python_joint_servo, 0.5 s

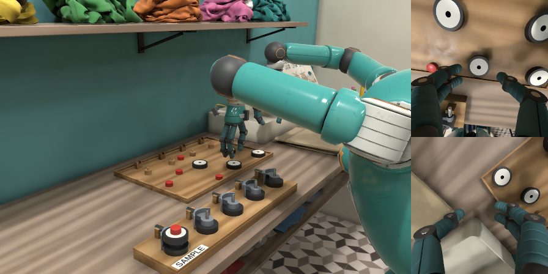R joints 103 88 -60 112 102 -94 4, 474 -294 121, 1 2 -100, 70 72 2, 51, tips 0 -35 145, 12 34 146, -12 34 147. L joints 131 27 -90 76 -74 82 -20, 511 -77 67, 0 2 -100, -7 -100 -2, 59, tips 0 38 145, 12 -38 147, -12 -37 146. Torso joints 367. Base. Camera 45 971 468, 46 -84 -30, -88 -48 1
right.servo_j([1.802, 1.542, -1.054, 1.954, 1.788, -1.646, 0.072])
right.gripper.move(0.051)
right.move_thumb(0.000, -0.035, 0.145)
right.move_index(0.012, 0.034, 0.146)
right.move_middle(-0.012, 0.034, 0.147)
left.servo_j([2.281, 0.469, -1.572, 1.320, -1.285, 1.427, -0.341])
left.gripper.move(0.059)
left.move_thumb(0.000, 0.038, 0.145)
left.move_index(0.012, -0.038, 0.147)
left.move_middle(-0.012, -0.037, 0.146)
torso.move(0.367)
base.move(0.000, 0.000, 0.000)

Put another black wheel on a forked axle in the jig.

right.servo_j([1.802, 1.542, -1.053, 1.958, 1.787, -1.646, 0.074])
right.move_index(0.012, 0.033, 0.146)
left.servo_j([2.253, 0.460, -1.587, 1.325, -1.310, 1.397, -0.334])
left.move_thumb(0.000, 0.039, 0.145)
left.move_middle(-0.012, -0.038, 0.146)
